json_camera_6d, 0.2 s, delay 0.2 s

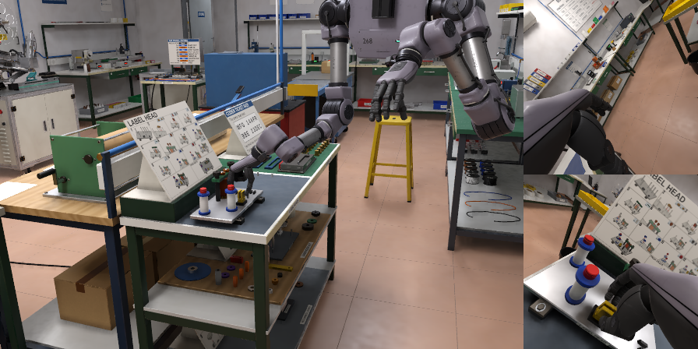R -72 58 1647, -3 96 29, -95 -12 28, 26, tips 15 26 124, 22 68 125, 5 67 126, -11 41 65, -27 38 59. L 320 -146 1202, 4 99 9, 76 -9 64, 96, tips 15 12 123, 26 -105 124, 5 -106 125, -16 -106 122, -40 -102 103. Base. Camera 1424, -2 -95 -30
{"right": {"position": [-0.072, 0.058, 1.647], "rotation": [-0.306, 0.265, -0.914, -0.952, -0.116, 0.284], "gripper": 0.026, "thumb": [0.015, 0.026, 0.124], "index": [0.022, 0.068, 0.125], "middle": [0.005, 0.067, 0.126], "ring": [-0.011, 0.041, 0.065], "little": [-0.027, 0.038, 0.059]}, "left": {"position": [0.320, -0.146, 1.202], "rotation": [-0.643, -0.044, 0.764, 0.764, -0.095, 0.638], "gripper": 0.096, "thumb": [0.015, 0.012, 0.123], "index": [0.026, -0.105, 0.124], "middle": [0.005, -0.106, 0.125], "ring": [-0.016, -0.106, 0.122], "little": [-0.040, -0.102, 0.103]}, "base": [0.000, 0.000, 0.000]}

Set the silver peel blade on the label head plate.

{"right": {"position": [-0.067, 0.039, 1.651], "rotation": [-0.306, 0.265, -0.914, -0.952, -0.116, 0.284], "gripper": 0.020, "thumb": [0.015, 0.030, 0.124], "index": [0.022, 0.065, 0.125], "middle": [0.005, 0.063, 0.125], "ring": [-0.012, 0.040, 0.066], "little": [-0.027, 0.038, 0.059]}, "left": {"position": [0.320, -0.146, 1.202], "rotation": [-0.643, -0.044, 0.764, 0.764, -0.095, 0.638], "gripper": 0.096, "thumb": [0.015, 0.012, 0.123], "index": [0.026, -0.105, 0.124], "middle": [0.005, -0.106, 0.125], "ring": [-0.016, -0.106, 0.122], "little": [-0.040, -0.102, 0.103]}, "base": [0.000, 0.000, 0.000]}
